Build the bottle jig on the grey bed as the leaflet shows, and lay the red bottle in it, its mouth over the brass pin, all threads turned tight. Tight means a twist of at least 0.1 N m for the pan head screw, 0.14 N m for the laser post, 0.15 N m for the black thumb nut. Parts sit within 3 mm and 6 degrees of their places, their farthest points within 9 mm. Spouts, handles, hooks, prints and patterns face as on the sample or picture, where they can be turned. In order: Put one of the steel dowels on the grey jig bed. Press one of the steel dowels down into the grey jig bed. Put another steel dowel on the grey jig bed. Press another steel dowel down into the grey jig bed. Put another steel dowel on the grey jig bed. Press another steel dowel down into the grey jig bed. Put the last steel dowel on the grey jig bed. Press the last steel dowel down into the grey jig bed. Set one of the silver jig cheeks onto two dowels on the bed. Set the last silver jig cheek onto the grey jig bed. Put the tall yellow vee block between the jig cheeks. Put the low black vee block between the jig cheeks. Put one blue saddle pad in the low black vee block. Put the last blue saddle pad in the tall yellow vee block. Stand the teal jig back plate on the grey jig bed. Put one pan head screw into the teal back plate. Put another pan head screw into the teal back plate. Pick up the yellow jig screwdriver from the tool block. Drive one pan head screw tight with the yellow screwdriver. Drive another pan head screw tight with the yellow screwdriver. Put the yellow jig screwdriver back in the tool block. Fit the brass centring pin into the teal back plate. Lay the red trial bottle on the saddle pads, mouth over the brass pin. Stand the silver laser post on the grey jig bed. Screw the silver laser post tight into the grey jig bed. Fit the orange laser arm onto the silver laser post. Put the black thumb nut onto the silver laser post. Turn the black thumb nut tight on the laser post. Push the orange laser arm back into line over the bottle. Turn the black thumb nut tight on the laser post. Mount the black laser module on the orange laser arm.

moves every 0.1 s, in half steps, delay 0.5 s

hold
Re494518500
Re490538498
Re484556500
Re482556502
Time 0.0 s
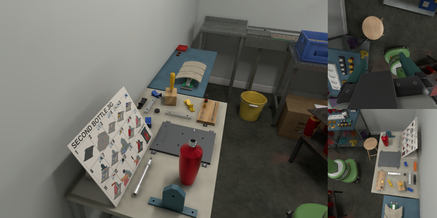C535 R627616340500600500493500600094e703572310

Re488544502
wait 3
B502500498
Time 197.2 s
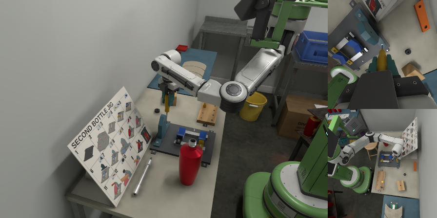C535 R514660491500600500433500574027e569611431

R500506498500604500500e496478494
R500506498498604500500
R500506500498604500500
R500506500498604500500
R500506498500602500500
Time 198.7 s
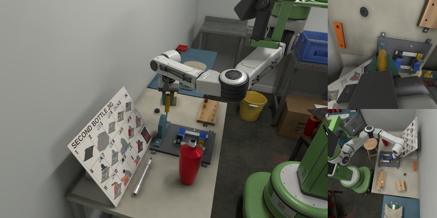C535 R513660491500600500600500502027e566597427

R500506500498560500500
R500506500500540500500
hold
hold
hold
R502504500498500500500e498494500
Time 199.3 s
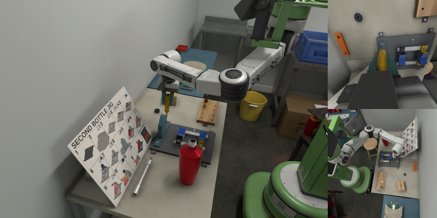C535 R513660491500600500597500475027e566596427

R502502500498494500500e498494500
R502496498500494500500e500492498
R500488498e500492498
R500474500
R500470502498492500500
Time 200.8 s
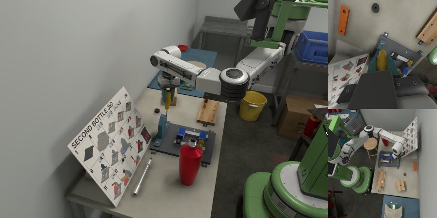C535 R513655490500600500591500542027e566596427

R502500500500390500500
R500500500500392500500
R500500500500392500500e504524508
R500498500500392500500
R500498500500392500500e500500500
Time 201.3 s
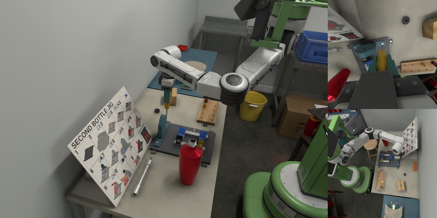C535 R513655490500600500516500599027e567601428

R500500500500390500500e500496498
R500500500500390500500e500500500
R504498496500396502500e504496494
R517484474500424502500
R529472449500454500500
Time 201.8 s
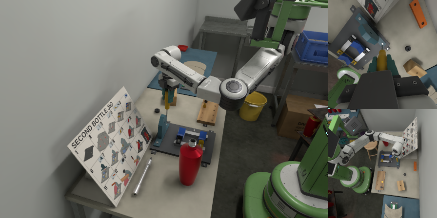C535 R513655490500600500426500567027e568608430

R538464427500464498500e551472445
R534462417500462498500e556454439
R510466416500460500500e547464453
R480478423500462500500e525480477
R446488431500462500500e498484496
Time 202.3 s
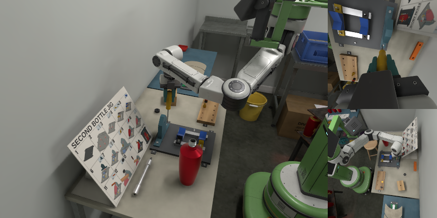C535 R516653487499600500400499490027e570606428

R424496436500462500500e480488509
R421510446500462500500e467492519
R433526456498464500500
R459540475498476502500
R484546492500488502500
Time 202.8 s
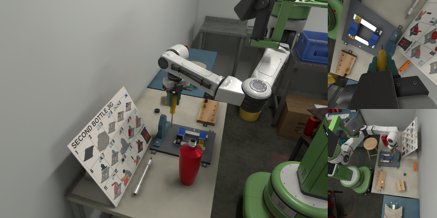C535 R517646466500600500410500457027e582599416

R498538500
R502522500
R500510502
R500504502
hold
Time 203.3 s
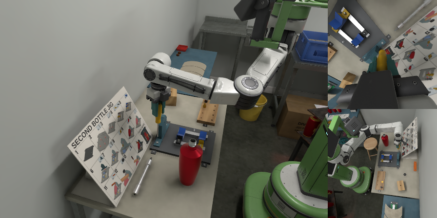C535 R502652455500600500426500433027e576599420

hold
hold
hold
hold
R502508500
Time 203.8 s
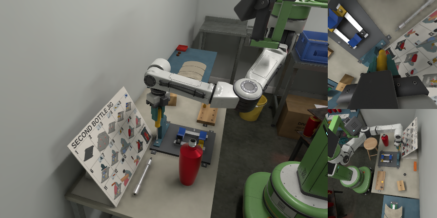C535 R502656455500600500426500432027e577603421

R504514498
R504514498498500500500
R502510500
R500508500
R502508500500506500500
R502508500500544500500e500490496
R502508500500584500500e498482494
R500508500500606498500e496482496
R502508500498610498500e496486498
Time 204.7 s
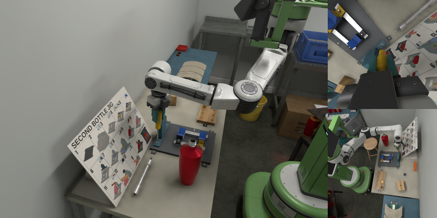C535 R502659455500600500426500432027e577604421

R502508500498610500500e496486498
R502508500500610500500e498484496
R502508500500610500500
R502508500498610500500
R502508502498612500500
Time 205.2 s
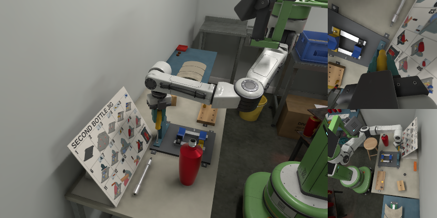C535 R502659455500600500403500476027e577601420

R500508500500612498500e494484500
R500508500500610498500e494484500
R502508500500610500500e498488498
R502508502498610500500e498494500
R502508500498610500500e498494500
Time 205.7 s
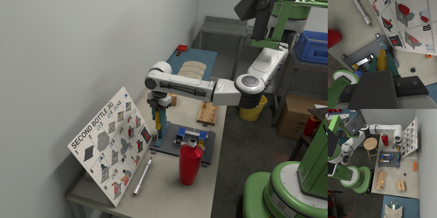C535 R503659455499600500426499568027e577597419

R502508500500612498500e496488500
R502508500500612498500
R502508500500610500500
R502508500500610500500
R500508500500610498500e496494502
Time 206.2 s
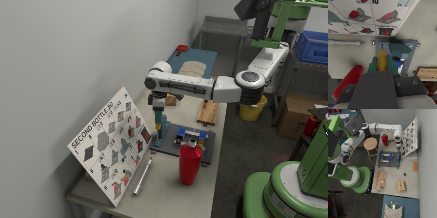C535 R502659455500600500516500599027e576594418

R500508500498612498500e494488502
R502508500498612500500e494490502
R502508500500610500500e498494500
R500508500500610498500e500496500
R500508500500610498500e496494502
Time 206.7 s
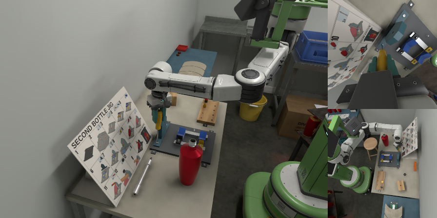C535 R502659455499600500592501540027e576591418

R502508500500610500500e498504502
R502508500500610500500e502508500
R502508500498612500500
R502508502498604500500
R500508500500566498500
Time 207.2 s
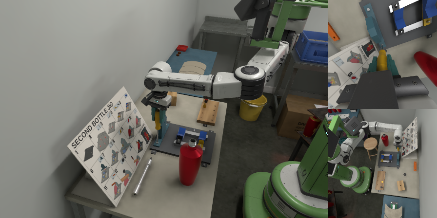C535 R502659455500600500584500445027e575588418

R500508500500526498500
hold
hold
hold
R502498500
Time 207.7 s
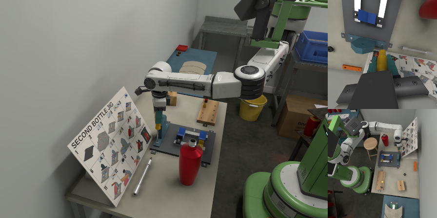C535 R502659455499600500502500400027e575588418

R502492500500494500500e504506498
R502490500500458500500e504514500
R502494500500418500500e504524502
R500498500500396500500
R500500500500392500500
R500498500500392500500e500508502
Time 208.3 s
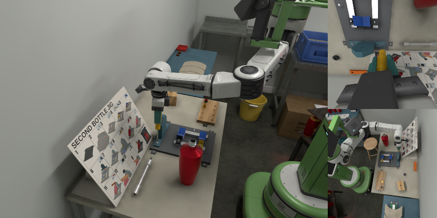C535 R502659455500600500490500400027e575588418

R500498500500392500500
R502498500500392500500
R502500500500392500500e504510500
R500500500500392500500
R500498500500392500500
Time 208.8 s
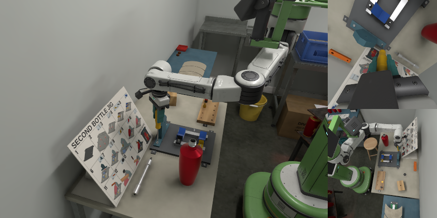C535 R502658455500600500556500417027e576593418

R502500502500392500500e502512502
R502498500500392500500e500500500
R500500500500392500500
R500500500500392500500e500506502
R500500502500392500500
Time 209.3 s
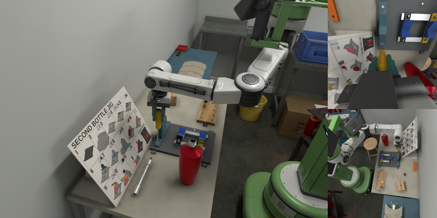C535 R502658455500600500600500500027e577596418

R500498502500392500500
R500498502500392500500e502516504
R500498500500394500500
R500498500500394500500e502514504
R500500500500392500500
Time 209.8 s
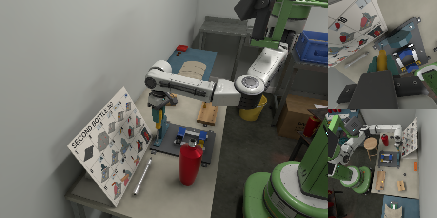C535 R503658455500600500555500583027e577598419

R500500500500392500500
R500500500500392500500e502518506
R500498500500392500500
R500500500500398500500
R500508500500434502500
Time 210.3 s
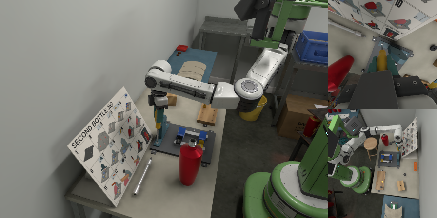C535 R502658455500600500462500592027e577602420

R502516500500482502500e504506500
R500510500500540500500
R502508500500584500500
R502508500498606500500e498482492
R502508500498610500500e498480492
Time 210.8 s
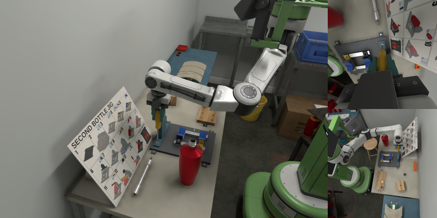C535 R502658455500600500402500521027e577608422

R500508500498610500500e496480494
R500508500500610500500e498482494
R502508500500610500500e498484494
R502508500500610500500e496484496
R502508500498612500500e498486496
